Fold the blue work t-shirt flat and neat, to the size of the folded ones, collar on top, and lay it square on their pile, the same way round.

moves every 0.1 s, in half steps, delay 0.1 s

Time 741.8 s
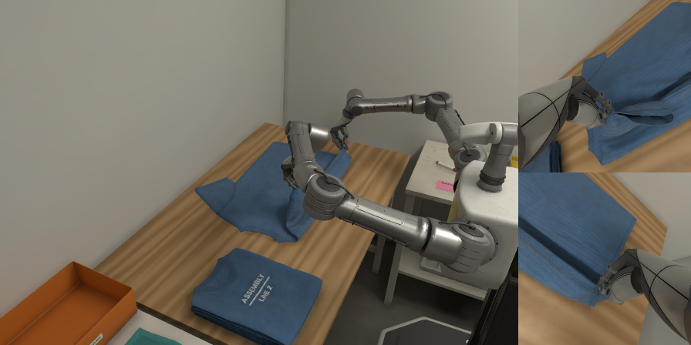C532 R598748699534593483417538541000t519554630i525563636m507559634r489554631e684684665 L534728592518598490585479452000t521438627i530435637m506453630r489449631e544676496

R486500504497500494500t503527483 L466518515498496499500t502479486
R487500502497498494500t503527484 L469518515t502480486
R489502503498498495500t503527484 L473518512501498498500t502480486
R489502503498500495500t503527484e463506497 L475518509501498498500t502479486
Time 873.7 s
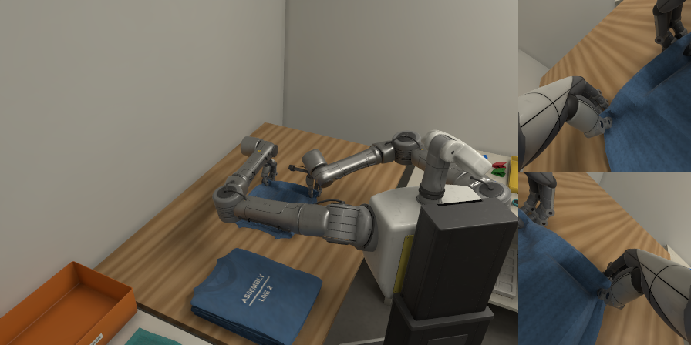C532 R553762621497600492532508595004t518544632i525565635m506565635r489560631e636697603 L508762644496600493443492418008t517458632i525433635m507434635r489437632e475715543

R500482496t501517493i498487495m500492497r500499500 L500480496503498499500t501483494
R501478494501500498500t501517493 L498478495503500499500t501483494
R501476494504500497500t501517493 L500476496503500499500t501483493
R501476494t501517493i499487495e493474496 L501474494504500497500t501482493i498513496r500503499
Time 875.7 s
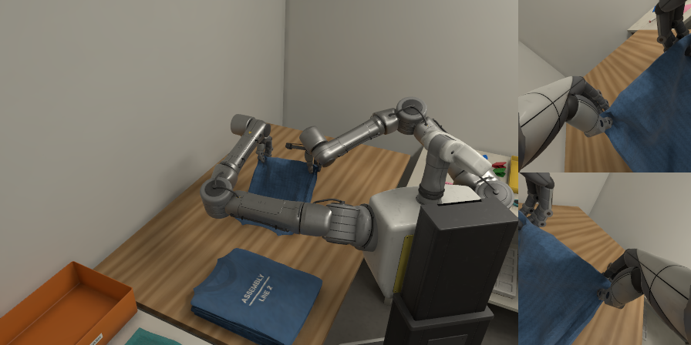C532 R550725613502600507529493596004t518544632i525564636m506564636r489558632e630659592 L504725634503600506446507416007t517458633i525435635m506435635r489438633e467699529

R501456487505496498500t501518493 L497456480504496497500t502481492
R502456488t501518493 L499456481504496497500t502481492
R502458488504496500500t502518492 L499456481504496497500t502481492
R501458487505496498500t502519492e497476485 L499458481504496497500t502481492
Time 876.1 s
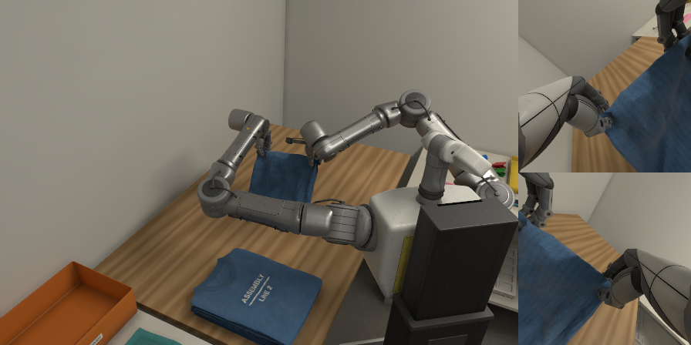C532 R550716610503599510526490596004t518544633i525564636m506564636r489558632e630651588 L503716631506599510448511415007t517458633i525435635m506435635r489438633e466695524

R502458485505496498500t502519492e494460474 L499458481504496497500t502481492
R502460485t502519492e496456470 L500460479504496497500t502481492
R503462486503496499500t502519492e499468477 L500460479504496497500t502481492
R502462488503496499500t502519492 L499462481504496497500t502481492
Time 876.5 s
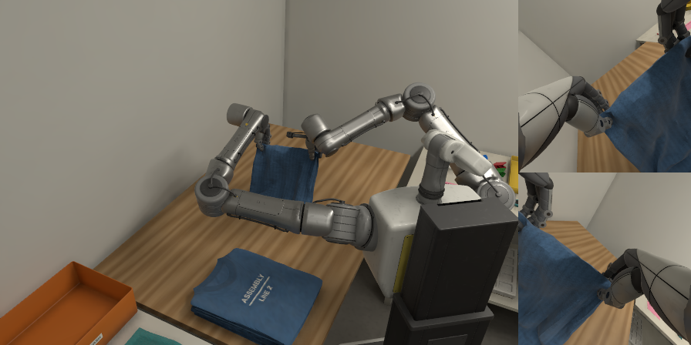C532 R550707608503599513524486596004t518544632i525564636m506564636r489558632e630643583 L503708627507599513451514414007t517458633i525435635m506435635r489438633e465691520

R502462488504496500500t502519492 L501462482503496499500t502481492
R504464489504496500500t502519492 L501464482503496499500t502481492
R504466489503496499500t502519492 L499466481503496499500t502481492
R502466488503496499500t502519492 L499468481503496499500t502481492
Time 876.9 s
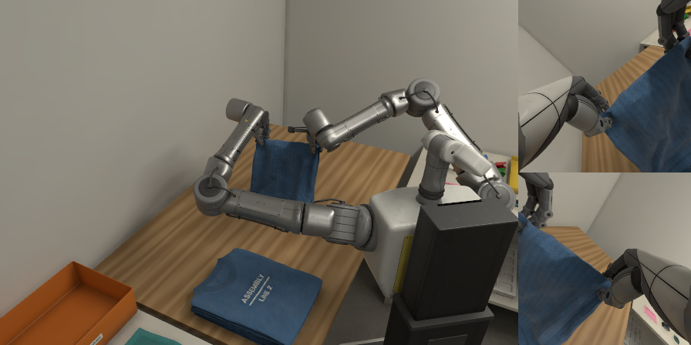C532 R550700606504599516521483596004t518544632i525564636m506564636r489558632e631638581 L502700623508599515454517413007t517458633i525435635m506435635r489438633e464687516

R503468490503496499500t502519492 L501468482503496499500t502481492
R505472491503496499500t502519492 L503470483503496499500t502481492
R505474491503496499500t502519492 L502472485501496498500t502481492
R503474490502496501500t502519492 L502474485501496498500t502481492
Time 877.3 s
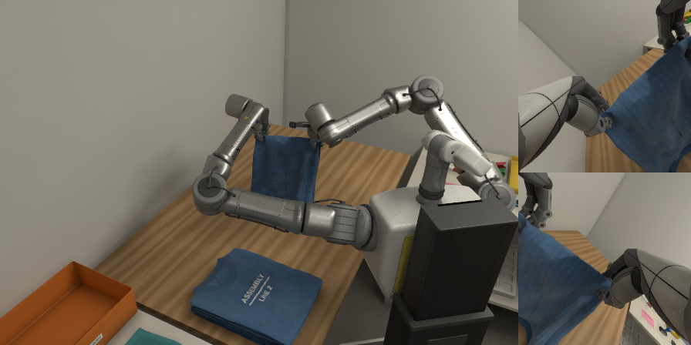C532 R550693604504598518517482597004t518544632i524564636m506564636r489558632e633635579 L502694620508598517457519412007t517458633i525435635m506435635r489438633e464684512

R503476490502496501500t502519492 L502476485503496499500t502481492
R505478491503496499500t502519492 L501478487t502481492
R504482493t502519492 L501482489500498500500t502481492
Rt502519492 L501490494500498500500t502481492
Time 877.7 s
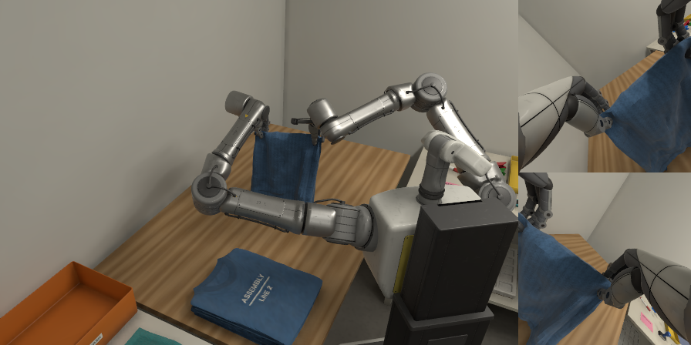C532 R550688602503598520514480597004t518544632i524564636m506564636r489558632e634633578 L502689617508598519459521411007t517458633i525435635m506435635r489438633e464682510

Rt502519492 L502496497t502481492
Rt502519492 Lt502481492
Rt502519492 Lt502481492
Rt502519492 Lt502481492
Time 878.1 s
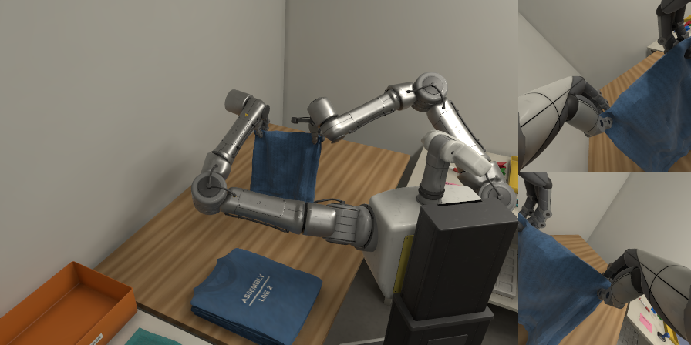C532 R550688602504598520514480597004t518544632i524564636m506564636r489558632e634633577 L502688616508598519460520411007t517458633i525435635m506435635r489438633e464681509

Rt502519492 Lt502481492
Rt502519492 Lt502481492
Rt502519492 Lt502481492
Rt502519492 Lt502481492
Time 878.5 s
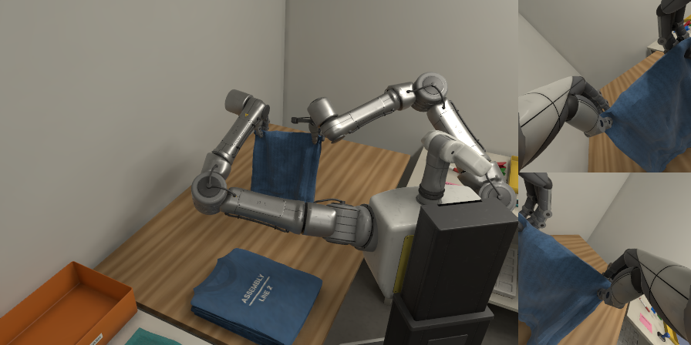C532 R550688602504598520514480597004t518544632i524564636m506564636r489558632e634633577 L502688616508598519460520411007t517458633i525435635m506435635r489438633e464681509

Rt502519492 Lt502481492
Rt502519492 Lt502481492
Rt502519492 Lt502481492
Rt502519492 Lt502481492
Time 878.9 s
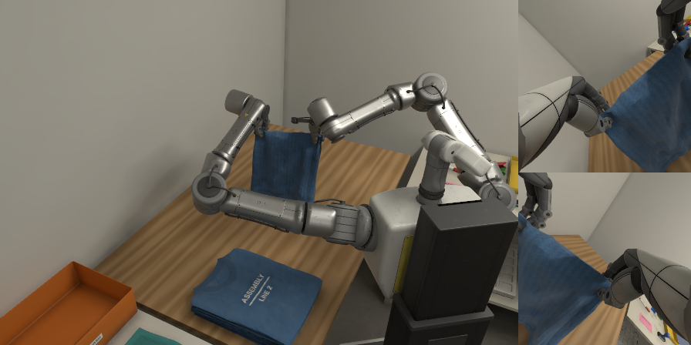C532 R550688602504598520514480597004t518544632i524564636m506564636r489558632e634633577 L502688616508598519460520411007t517458633i525435635m506435635r489438633e464681509

Rt502519492 Lt502481492
Rt502519492 Lt502481492
R504494497t502519492 L503494499t502481492
R504486497t502519492e498490499 L503486499t502481492e500488500
R504474497t502519492e498476499 L502474497t502481492e501472498
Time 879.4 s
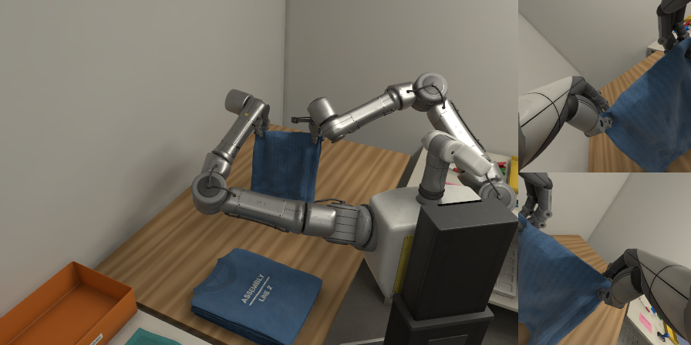C532 R550687602504598520514480597004t518544632i524564636m506564636r489558632e634632577 L502687617508598519460520411007t517458633i525435635m506435635r489438633e464681509

R504460497t502519492e497464501 L502460497t502481492e500464500
R504450497t502519492e498458499 L504448497t502481492e500460504
R504444497t502519492e498456499 L504442497t502481492e501458507
R504448497t502519492e498458499 L503448499t502481492e501460507
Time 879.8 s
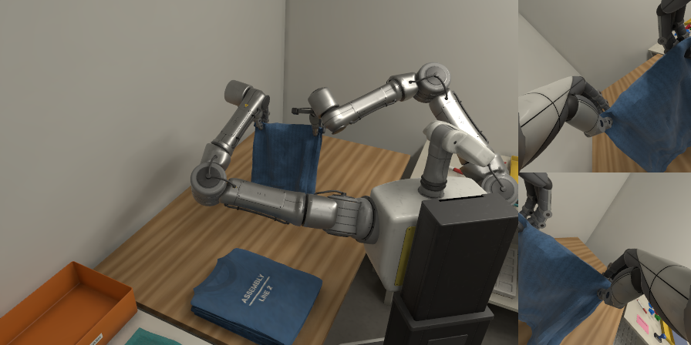C532 R550678602504598520514480597004t518544632i524564636m506564636r489558632e634625577 L502678616508598519460520411007t517458633i525435635m506435635r489438633e464673509

R501454498t502519492e497462501 L503454499t502481492e500460504
R501458498t502519492e496464503 L501458498t502481492e499462502
R504458497t502519492e496462503 L502456497t502481492e499460502
R504454497t502519492e497460501 L504454497t502481492e501460503
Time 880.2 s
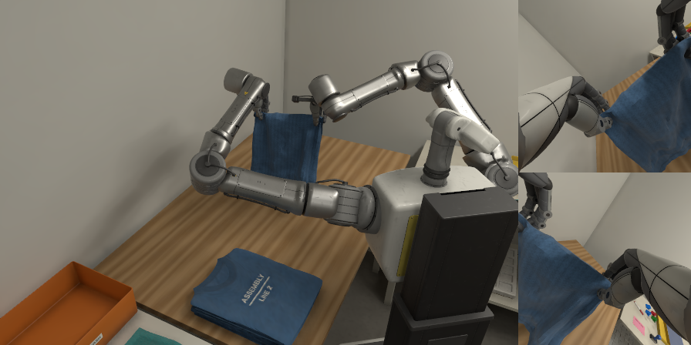C532 R550668602504598520514480597004t518544632i524564636m506564636r489558632e634615576 L501669616508598519460520411007t517458633i525435635m506435635r489438633e464664510

R504458497t502519492e497462501 L504458497t502481492e499462502
R504460497t502519492e497462501 L501458498t502481492e499462502
R504464497t502519492e496464503 L501462498t502481492e500462500
R504474497t502519492e495474504 L504476497t502481492e499470497
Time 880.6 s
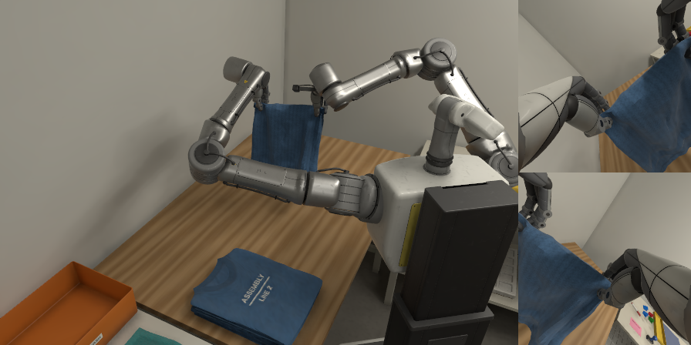C532 R550659602503598520514480597004t518544632i524564636m506564636r489558632e634606576 L501659616508598519460520411007t517458633i525435635m506435635r489438633e464655509

Rt502519492e495490504 L504490497t502481492
Rt502519492 Lt502481492
Rt502519492 Lt502481492
Rt502519492 Lt502481492
